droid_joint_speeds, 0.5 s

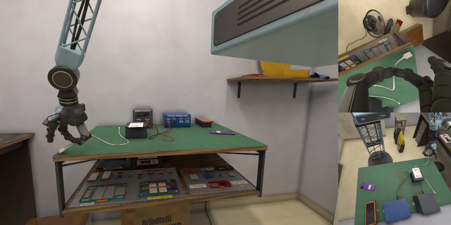R joints -50 64 -2 87 -44 19 38, 641 550 873, 36 1 -93, 58 78 23, 0, tips 0 -13 158, 30 94 176, 0 6 162, -30 94 176. Torso joints 695. Camera -81 423 1076, 92 -38 -12, -38 -92 1

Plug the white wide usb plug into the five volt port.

[-0.31, 0.10, -0.17, 0.09, -0.15, -0.05, 0.04, 1.00, 0.000, -0.004, 0.002, 0.000, 0.004, -0.002, 0.000, 0.009, 0.006, 0.000, 0.004, -0.002, 0.001]
